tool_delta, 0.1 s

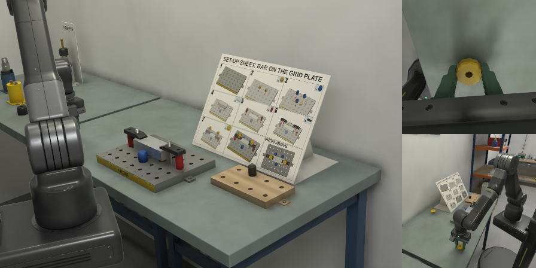R -475 663 1723, 0 100 0, 76 0 65, 36. Camera 1547, -3 37 93, 100 7 0

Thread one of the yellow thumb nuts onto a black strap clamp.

R500500486501501498464
